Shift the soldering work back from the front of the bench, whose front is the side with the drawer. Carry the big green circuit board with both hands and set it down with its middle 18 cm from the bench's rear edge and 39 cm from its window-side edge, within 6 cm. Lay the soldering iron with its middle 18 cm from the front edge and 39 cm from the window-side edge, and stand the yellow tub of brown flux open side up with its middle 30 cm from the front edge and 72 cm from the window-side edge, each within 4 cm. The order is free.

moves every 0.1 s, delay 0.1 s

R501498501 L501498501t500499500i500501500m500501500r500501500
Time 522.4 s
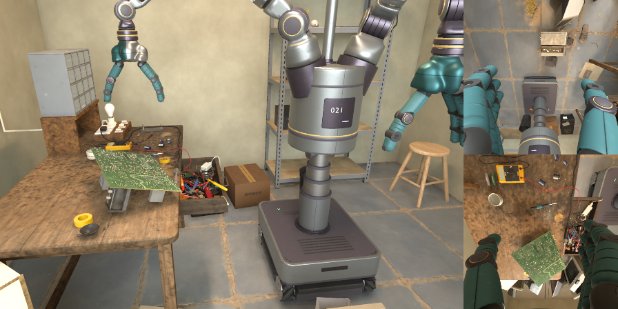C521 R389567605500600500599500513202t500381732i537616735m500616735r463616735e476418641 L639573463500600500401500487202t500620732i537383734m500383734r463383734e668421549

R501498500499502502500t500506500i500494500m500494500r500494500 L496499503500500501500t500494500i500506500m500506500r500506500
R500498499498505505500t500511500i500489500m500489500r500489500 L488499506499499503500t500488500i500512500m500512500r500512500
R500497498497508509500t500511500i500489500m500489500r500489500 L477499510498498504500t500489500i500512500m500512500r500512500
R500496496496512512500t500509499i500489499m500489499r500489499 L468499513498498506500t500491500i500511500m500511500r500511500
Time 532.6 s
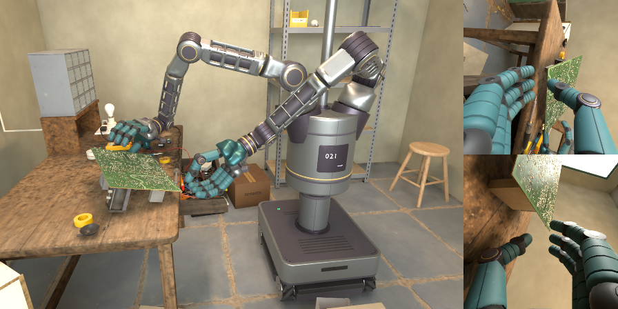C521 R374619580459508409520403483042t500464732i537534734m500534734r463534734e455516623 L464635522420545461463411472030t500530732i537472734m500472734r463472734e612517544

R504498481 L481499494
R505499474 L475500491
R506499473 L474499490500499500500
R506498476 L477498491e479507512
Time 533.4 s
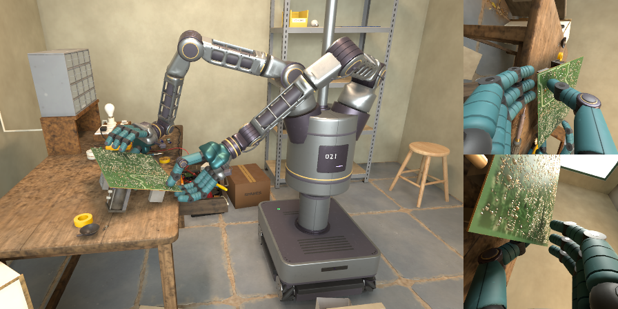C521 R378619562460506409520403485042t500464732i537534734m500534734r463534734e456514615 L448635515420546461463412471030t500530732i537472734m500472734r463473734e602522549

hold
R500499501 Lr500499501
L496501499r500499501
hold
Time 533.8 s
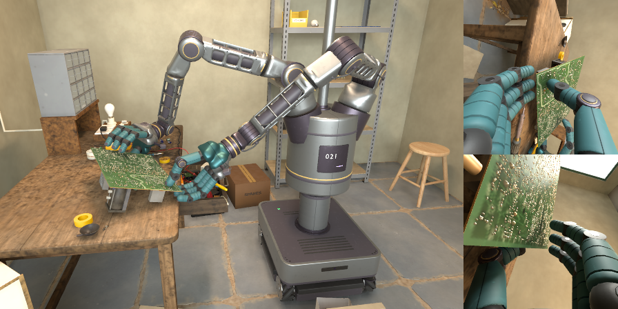C521 R378619562460506409520403485042t500464732i537534734m500534734r463534734e457514615 L447635515420547463461412471030t500530732i537472734m500472734r463472734e602521549

hold
Lr500500501
R500499502 L496501499498498502500r500500502
hold
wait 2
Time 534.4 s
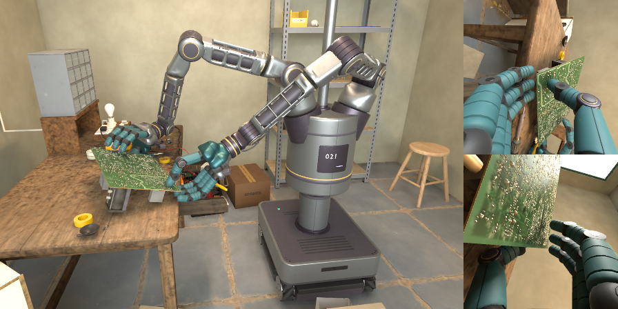C521 R378619562460506409520403485042t500464732i537534734m500534734r463534734e456515615 L447635515420548463461413471030t500531732i537472734m500472734r463472735e602521549

R499498499t500503500i500498500m500498500r500498500 L495500499i500502500m500502500r500504500
R498498497t500505500i500495500m500495500r500495500 Li500504500m500504500r500507499
Lr500507499
Rt500505500i500495500m500495500r500495500 Li500504500m500504500r500506499
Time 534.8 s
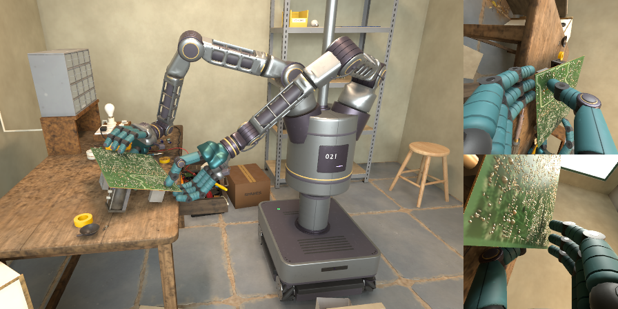C521 R377620561460506409520403485033t500468732i537530734m500530734r463530734e456515614 L446635514420546461462412472027t500531732i537476734m500476734r463479734e601522550

Rt500505500i500495500m500495500r500495500 L500500502i500504500m500504500r500505500
Rt500505500i500495500m500495500r500495500 Li500504500m500504500
R501497501t500505500i500495500m500495500r500495500 Li500504500m500504500r500504500
Rt500505500i500495500m500495500r500495500 Li500504500m500504500r500505500
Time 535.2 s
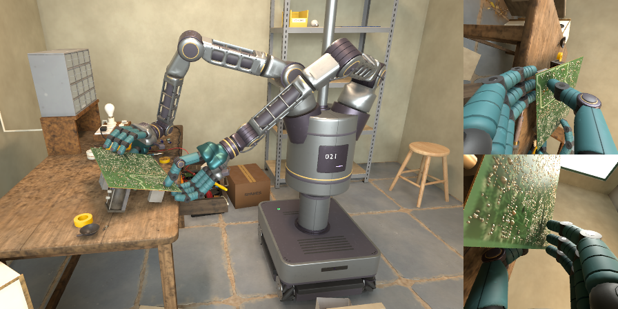C521 R377619561460506409520403485023t500473732i537525734m500525734r463525734e456514614 L446635514420545460463411472023t500531732i537480734m500480734r463484734e600523550

Rt500505500i500495500m500495500r500495500 Li500504500m500504500r500505500
Rt500504500i500495500m500495500r500495500 Li500504500m500504500r500505500
Rt500504500i500495500m500495500r500495500 Li500504500m500504500r500504500
Rt500504500i500495500m500495500r500499500 L500497501i500504500m500504500r500503500
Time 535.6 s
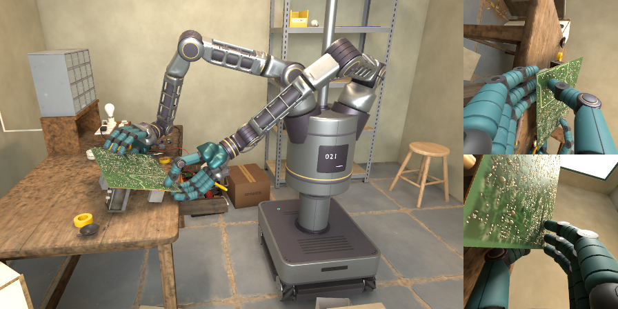C521 R377619561460506409520403485013t500478732i537519735m500519735r463520735e457514615 L446635514420545460464411472019t500532732i537484734m500484734r463489735e601523550

R501494501498500500500t500501500i500499500m500499500 L500490501499500499500i500504500m500504500
R501488501495500501500t500509496i500496498m500495498r500495498 L501481500498500499500i500504500m500504500r500501500
R501480501491500501500t500518492i500492496m500491496r500490496 L501469500497500498500i500504500m500504500
R502475500488499501500t500524488i500489495m500488495r500487495 L502461500497500497500t500491497i500503498m500504498r500507497e492464519
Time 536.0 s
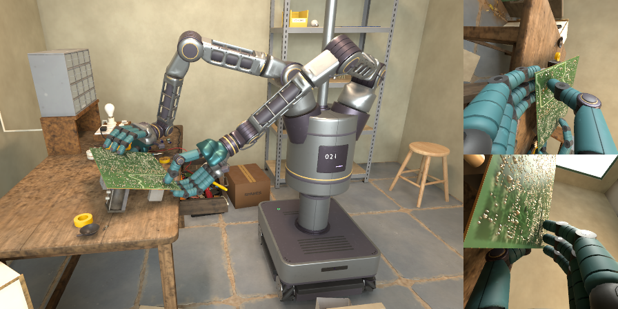C521 R377615561460500408520402491004t500482730i537515733m500514733r463515733e456515616 L446629514421545459462411474015t500531732i537487735m500488735r463489736e601517552

R503471500487499501500t500523490i500489496m500490496r500489496 L501455501496500497500t500481493i500509496m500508496r500512495e491459524
R503470500486499502500t500519491i500489496m500490496 L501455500496499497500t500474489i500513493m500512494r500514493
R502472500487499502500m500489495 L501458500496499497500t500480492i500514494
R502478499489499503500e494515511 L501463500496500497500i500518493m500511496r500508497
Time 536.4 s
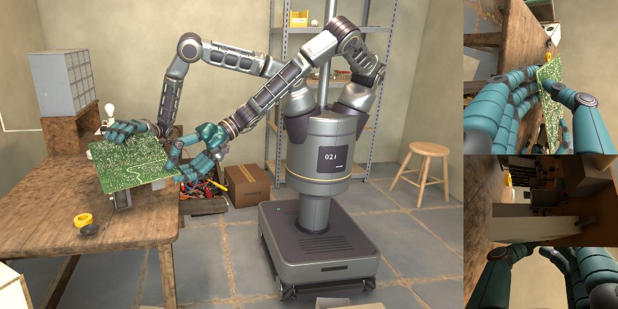C521 R377604561460484410520402508002t500486728i537518735m500517735r463507730e455516619 L447613513423546457459411478000t500519728i537486735m500491733r463497731e600501560

R502486500493499503500e494515511 L501477500
L500489501r500509497
hold
R501497500 Lm500511495
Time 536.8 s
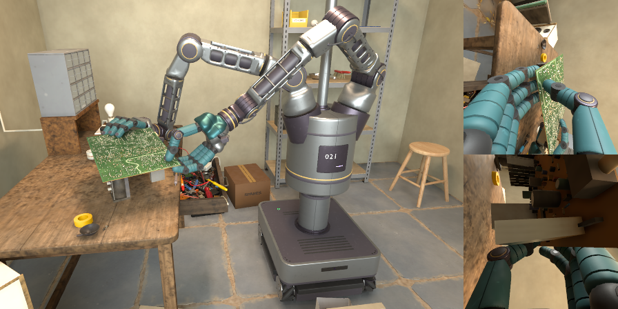C521 R377601561460480411520403513003t500486728i537519735m500517735r463507731e455516621 L447608513423547456458412480000t500519728i537487735m500492733r463497732e600496562

hold
Le499509495
Le505516486
L500495500499500500500e509521481
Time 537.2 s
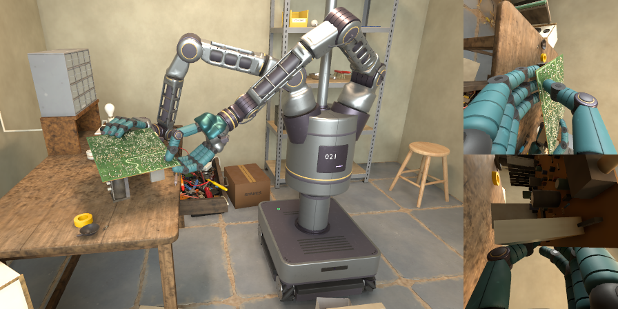C521 R377601561460480411520403513003t500486728i537519735m500517735r463507731e455516621 L447608513424547456457412480000t500519728i537487735m500492733r463498732e602499559

Le510523480
Le511525480
L501496501e512528479
R502497501498499503500 Le512531479
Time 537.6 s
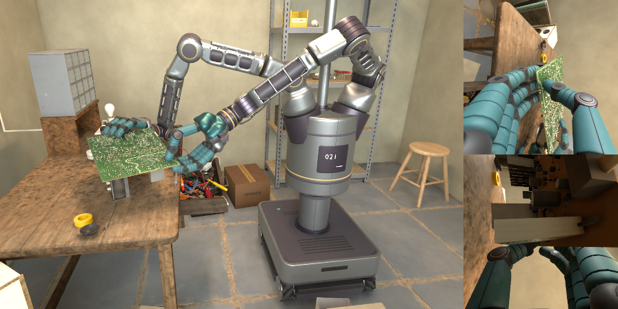C521 R377601561460480411520403513003t500486728i537519736m500517735r463507731e455516621 L447608513424547456457412480000t500519728i537487735m500492733r463498732e608507550

Le511533480
R501497501 L501496501499500501500e511534482
R499496501 L499496501e506533486
R490496502 L490496503e490517500
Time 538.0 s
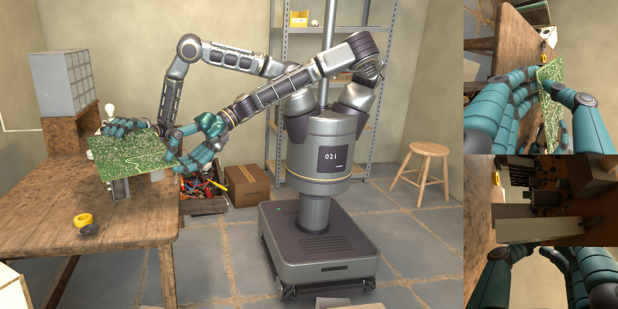C521 R377601560460479411520403514003t500486728i537519736m500517735r463507730e455517621 L446608513424547455457412480000t500519728i537487735m500492733r463498732e614519543

R479497503 L480496505
R470498505498498502500 L472497509499499500500
R467498506 L469498509
R464496506499498503500 L465496510499498500500
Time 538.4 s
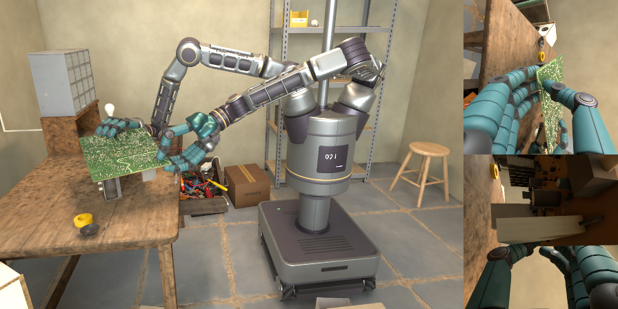C521 R365602562462479410520403514003t500486728i537519736m500517735r463507731e453523624 L435608515424547455458412480000t500519728i537487735m500492733r463497733e604522548

R461495505 L463496510
R459495506498499502500 L461496511499498500500
R459496506 L460497511
R459497506498500502500 L460496512498499500500
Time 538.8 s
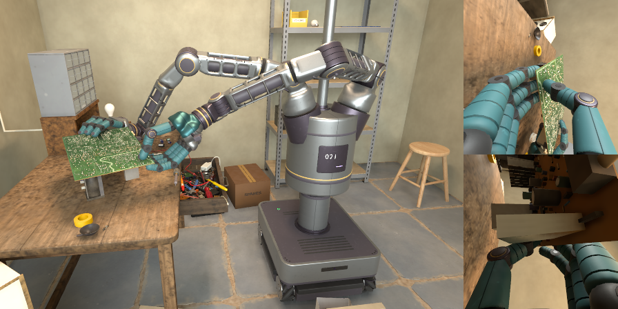C521 R347602564465479409520403515003t500486728i537519736m500518735r463507730e451535627 L418608518425547453458412478000t500519728i537487735m500492733r463498733e588526559

R460496505498500502500 L462495511498498500500
R463496505498500502500 L465496511
R467495506 L468496510499499500500
R473495504498501502500 L473495508
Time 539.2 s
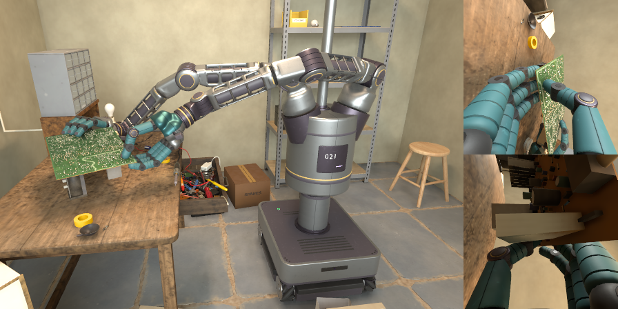C521 R329602565468480408520403514003t500486728i537519736m500518735r463507730e450554632 L400609522426548452458412477000t500519728i537487735m500492733r463498733e574534573

R479496504498501502500 L479496507498499501500
R488502503501501502500 L487507506499499502500
R496509503504502502500 L494519504501500502500t500485494i500518492
R500512501507502502500 L498527503501500503500
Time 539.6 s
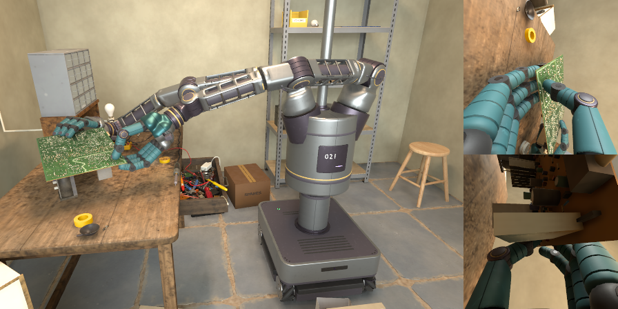C521 R323605567468484407520402509003t500486728i537519736m500517735r463507730e451565636 L395613524426547452460412475000t500519728i537487735m500492733r463498732e567542580

R500514500508501502500 L499528503501500503500
R499514500509500502500 L498529504502500503500
R499515501509500501500 L498528504502500502500
R500513501508500501500 L500527504502499501500
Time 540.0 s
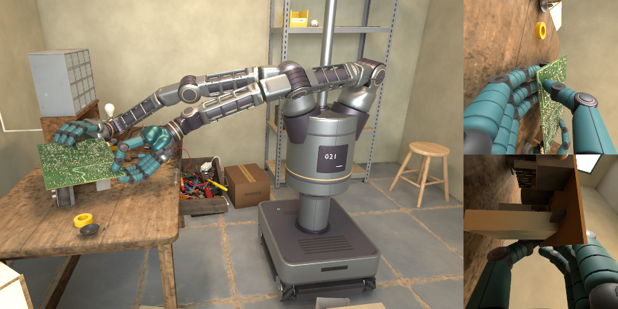C521 R321612567467497406520402496000t500486729i537514733m500513732r463506730e451565635 L392626525424546454463411472000t500519728i537489735m500491733r463495734e565553584

R500512501507500501500 L500523504502499501500i500515493r500513493
R501509501506500500500t500520491i500490496m500491497r500495498 L501518503
R502505501504500500500 L503512503501500501500t500486495i500514493m500514494r500518491
R503501500503500500500 L504507505
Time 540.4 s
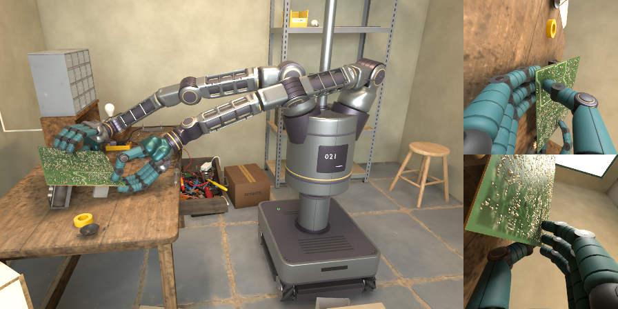C521 R320618567467504406522403489000t500485730i537513733m500513732r463509731e451567635 L391633524423544454466411471001t500519728i537490734m500490734r463491736e563562588

R503500501503500499500i500492497r500492497 L505506505502500499500
R503499500 Li500513494r500521489
hold
hold
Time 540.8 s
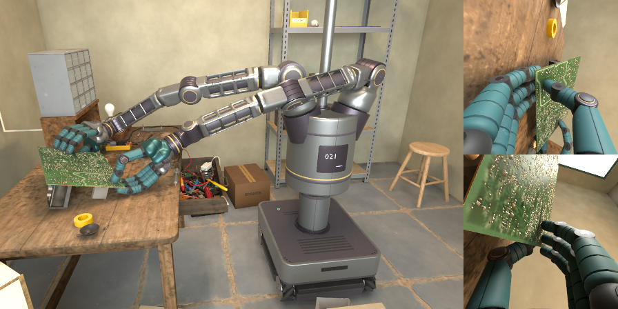C521 R320618567466505406522403487000t500484730i537513733m500513733r463510731e451566635 L390634524423543453467410472001t500519728i537490734m500490734r463491736e562564590

R504500500t500511495i500496498m500496498r500496498 L506503505t500493498i500506497m500507497r500511495
Rt500499500i500499500m500499500r500499500 Lt500499500i500501500m500500501r500500501
Ri500501500m500501500r500501500 L507502505t500501500i500499500m500499500r500499500
Rt500498500i500502500m500502500r500502500 Lt500501500i500498500m500498500r500498500
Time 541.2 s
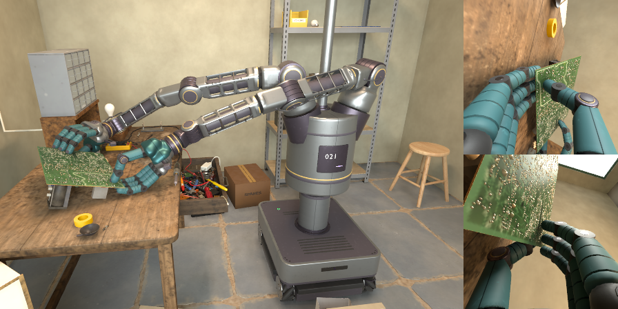C521 R320618567466505406522403487002t500483731i537514734m500513733r463510731e451566635 L390634525423544454467410471004t500521728i537489735m500489735r463489737e562564590

Rt500498500i500503500m500503500r500503500 Lt500502500i500498499m500498499r500498499
R504500501t500497500i500503500m500503500r500504501 L506501505t500501500i500497500m500497500r500497500
R507499509t500489501i500510501m500510501r500514503 L512500508t500510502i500487500m500488500r500489499
R509498520t500482501i500514501m500514501r500520503 L519498513t500514503m500486500r500485499
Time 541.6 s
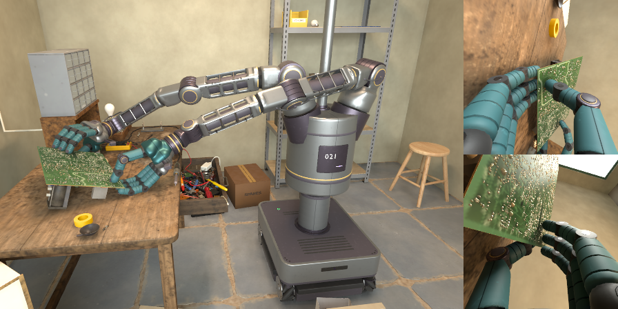C521 R321618568467506406521403486010t500479731i537518734m500518733r463515732e451565635 L392635526423545454466411470014t500526729i537487734m500484735r463485736e563561587

R512495530t500481501r500516503 L528494517t500515503i500484501m500488500r500487499e519474465
R512492536t500489500m500507501 L532493519t500507502i500484501m500490501
R512491533502502499500t500498500m500503501r500502501 L531489517t500500501i500485501m500492501
R511491527503505498500t500503500i500501500 L527486513t500496500i500489500m500497500
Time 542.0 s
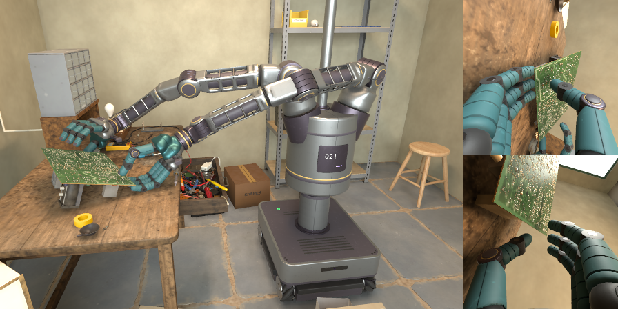C521 R325617581465507407521403485038t500463731i537530735m500530734r463530734e450554638 L403632532423545454466411470039t500538732i537471734m500470735r463471735e574548571

R512490520504507498500 L525482510t500495500i500493500r500501499
R511490519505507498500 L524480509501500500500t500495500i500499500
R510488512506509497500 L525480508t500495500i500505500m500502499
R509489503508512496500 L528481505500501499500t500497500i500507500m500502500
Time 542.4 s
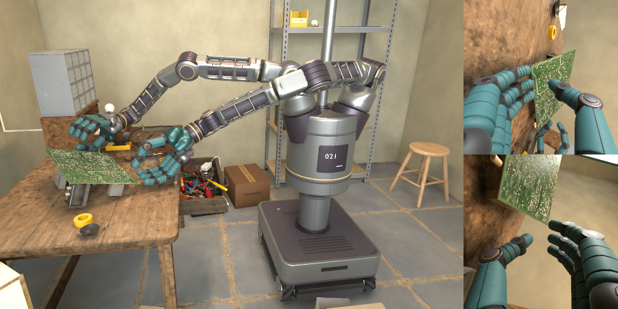C521 R329613589453512413516404478036t500466731i537530735m500530735r463530735e451532632 L413625536423545454466411470034t500532732i537465735m500470735r463472734e582539562

R509487496509514496500 L531479501i500507500m500502500
R509485496510516496500 L536481495500501499500
R510484496510518495500 L541483489499502500500
R511483495511520494500 L546485483499502500500
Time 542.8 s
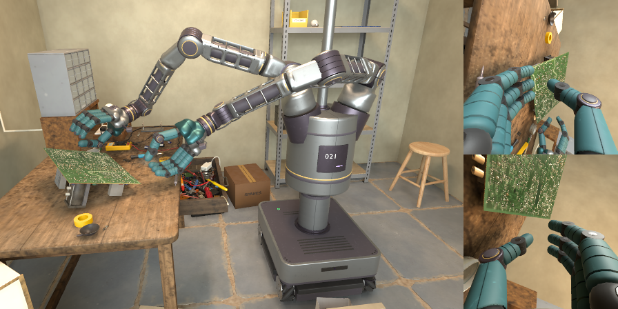C521 R332608588434525429504407464036t500466731i537530735m500530735r463530735e459504619 L428617534422544455466410472031t500531732i537472735m500472735r463472734e595531552

R511483494512521494500 L549485481499502499500e540480477
R511483494512522494500 L549485480499502499500e541481479
R512484494512522493500 L549485480498502499500e543484480
R520488489512520491500 L549486480498503500500e544485482
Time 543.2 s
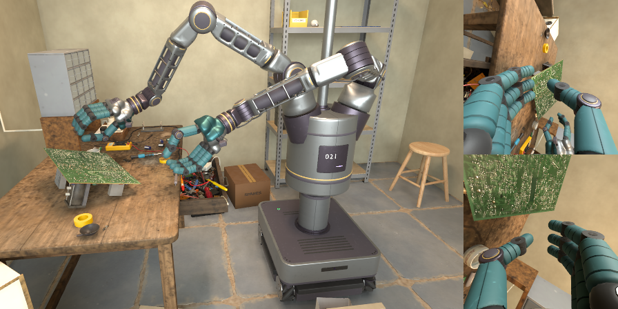C521 R335603586418539458483414452035t500466731i537530735m500530735r463530735e475481607 L448612525421543457465410475031t500531732i537472735m500472735r463472734e615523541

R531493484511517488500 L549485481e546485484
R542501478508512486500 L550485481499502499500
R547506475505506485500 L550484481498502499500
R548511475503502485500 L549485480498502500500
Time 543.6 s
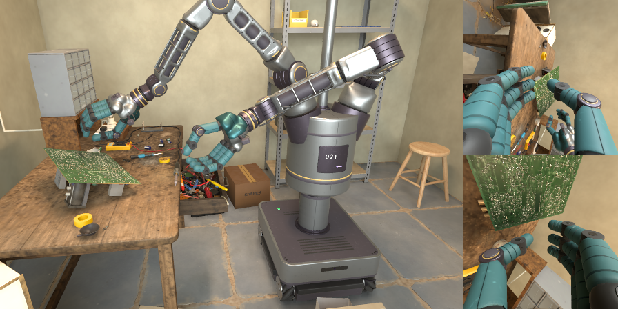C521 R351604578422558478459425448035t500466731i537530735m500530735r463530735e490466599 L469606517419542459464409478031t500531732i537472735m500472735r463472734e636517535

R548512475502501484500 L548485481498502500500
R548512474501500484500 L544487483498502500500
R548511474501500484500 L536489487499502500500
R548512475502500484500 L527492490
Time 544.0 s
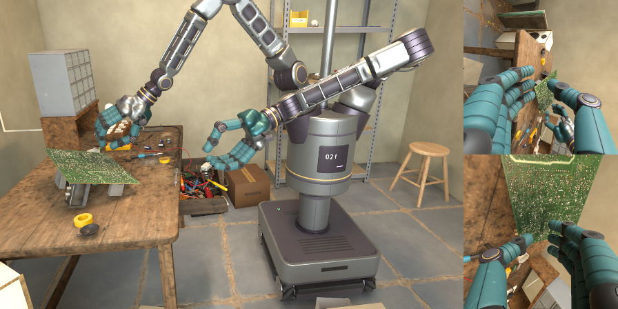C521 R372610567436574480443437447035t500466731i537530735m500530735r463530735e498459601 L487601509418541460464409482031t500531732i537472735m500472735r463472734e656513532

R548512474502500484500 L520494493499501499500
R548513473501500484500 L512495496
R547515474501500483500
R536525477502500482500e481514503
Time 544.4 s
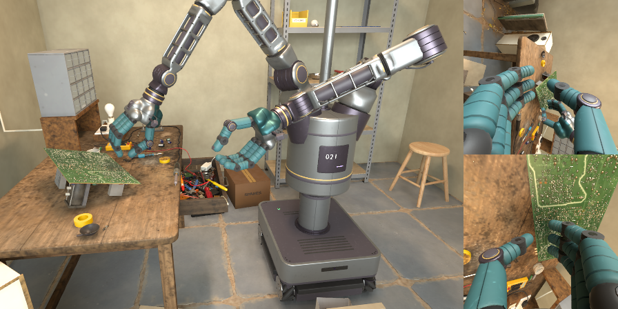C521 R393617556454587483431453446035t500466731i537530735m500530735r463530735e500457603 L492599507418541461463409483031t500531732i537472735m500472735r463472734e662512532

R522538481502500482500e467528497
R508545485500500483500e459538496
R498541493500500486500e460540498
R491526495499499491500m500501500
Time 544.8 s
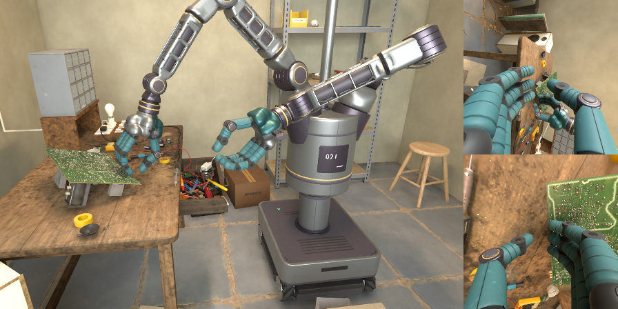C521 R398632550475596486421471445033t500466731i537528733m500527733r463528733e487468602 L492599507418541461463409483031t500531732i537472735m500472735r463472734e662511532

R484519494i500503502r500503502
R479508492i500504501m500505501r500505502
R479501492i500503502m500506502r500507503 L501498501
R479501493i500503501r500508503
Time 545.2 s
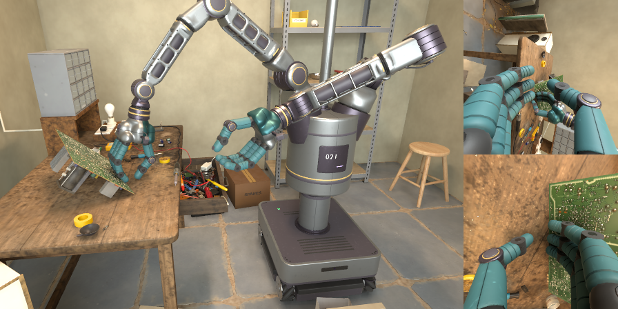C521 R391636547478596485421474445034t500466731i537530734m500529734r463527733e481475600 L492600507418541461463409482031t500531732i537472735m500472735r463472734e662511532

R478503493m500505502r500508503 L501498501
R478504493m500505502r500508503
R479504493
R485503495r500507502
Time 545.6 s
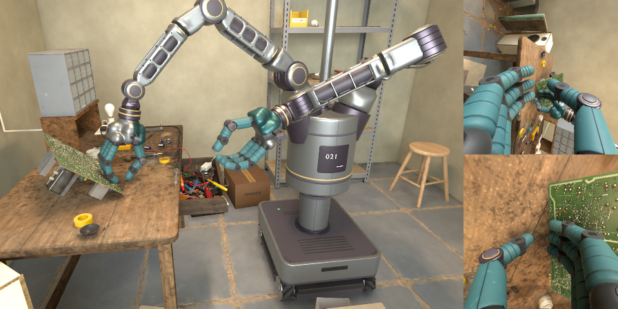C521 R383636544478596485421474445036t500466731i537531735m500531735r463530734e477481599 L492600507418541461463409482031t500531732i537472735m500472735r463472734e662511532

hold
R498503500
hold
hold
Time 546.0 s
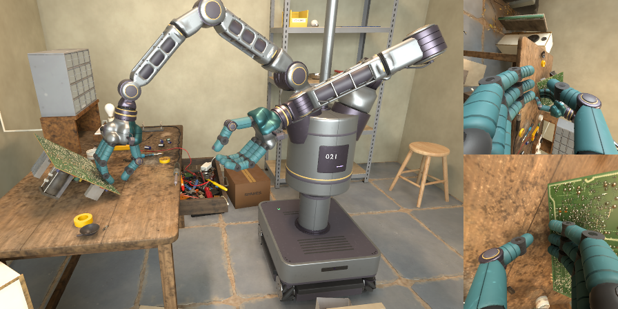C521 R381636543478596485421473445037t500466731i537531735m500531735r463531735e477482599 L492599507418541461463409483031t500531732i537472735m500472735r463472734e662511532

R498501500
R497498499
R496494498
R495493497
R494494497i500501500m500503501
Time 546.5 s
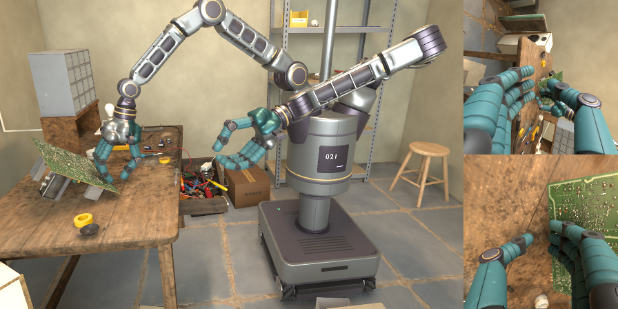C521 R380633543477596485421472445037t500466731i537531735m500531735r463531734e478481599 L492599507418541461463409483031t500531732i537472735m500472735r463472734e662512532

R495496497
R495499497
R496502498m500502501r500504502
R496502498i500499500r500503502
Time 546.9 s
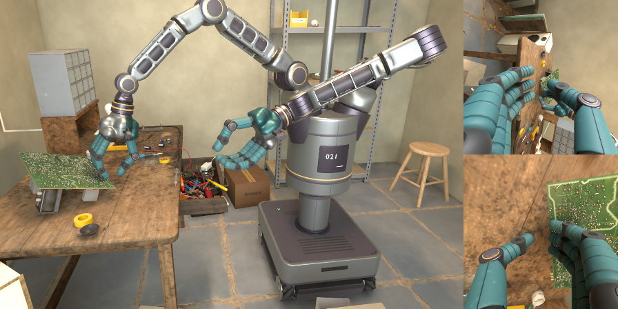C521 R378630541477596485421472445037t500466731i537532735m500532735r463532734e478481598 L492599507418541461463409483031t500531732i537472735m500472735r463472734e662512532

R496501498
R496500498i500499500
R497499498
R499496499
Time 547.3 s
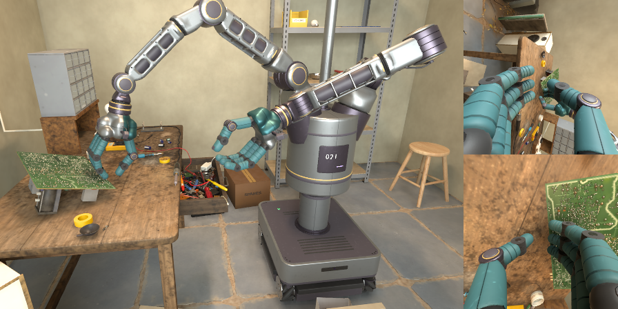C521 R377629540478596485421473445036t500466731i537531735m500531735r463530734e477482598 L492600507418541461463409483031t500531732i537472735m500472735r463472734e662511532

R501493501
R508493507500497500500m500499500
R515493513500494500500m500498499r500499499
R519495515500494500500r500496498
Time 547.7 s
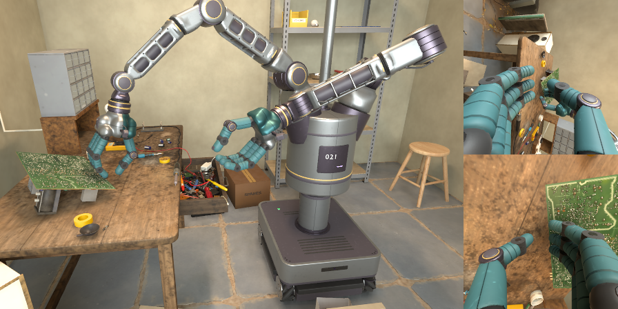C521 R379628542478596485423474443038t500466731i537531735m500533735r463535736e479478600 L492600507418541461463409482031t500531732i537472735m500472735r463472734e662511532

R519498515500494499500
R515500511500495499500
R510499510500496499500r500499500
R506498505
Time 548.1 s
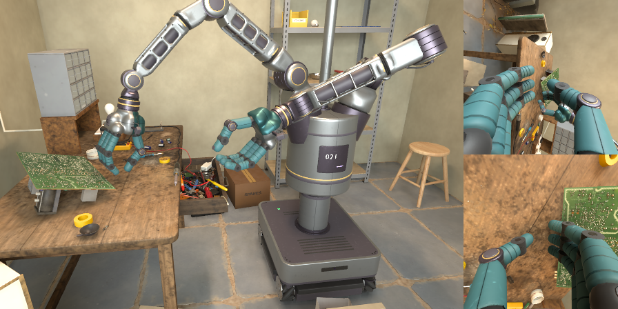C521 R386627547479596483428473436036t500466732i537531735m500531735r463531734e481474605 L492600507418541461463409483031t500531732i537472735m500472735r463472734e662512532

hold
hold
hold
R499507500
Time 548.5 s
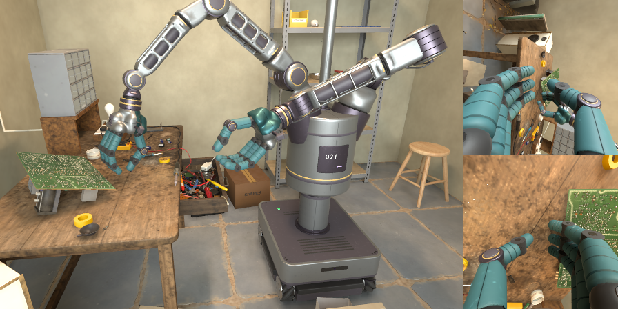C521 R387628547480596483428474435036t500466732i537531735m500531735r463531735e481474605 L492600507418541461463409482031t500531732i537472735m500472735r463472734e662511532

R497515500
R496520500
R495518500
R493512497
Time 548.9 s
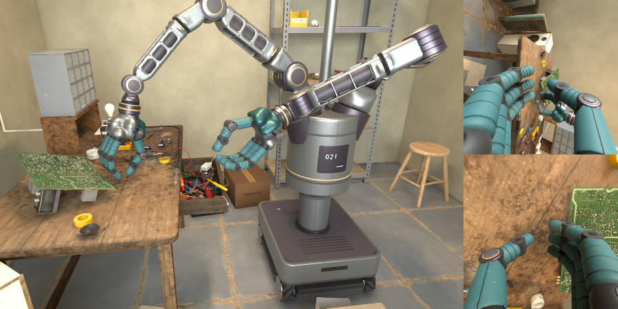C521 R385635547481597483428474435036t500466732i537531735m500531735r463531735e477479603 L492600507418541461463409482031t500531732i537472735m500472735r463472734e662511532

R489504495
R488500494
R487499494
R487499493
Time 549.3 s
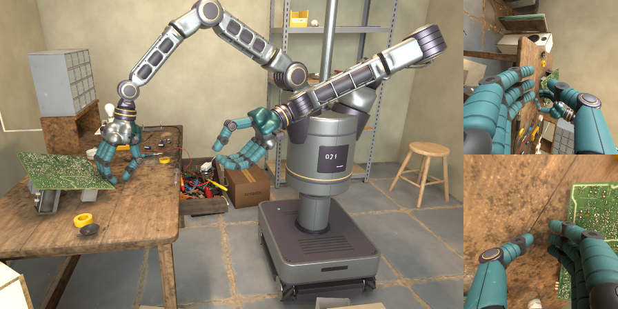C521 R380637545481597483428474435036t500467731i537531735m500531734r463529734e474484601 L492599507418541461463409483031t500531732i537472735m500472735r463472734e662511532

R487499493r500503501
R487499493
R488499494r500503501
R493499496r500503501
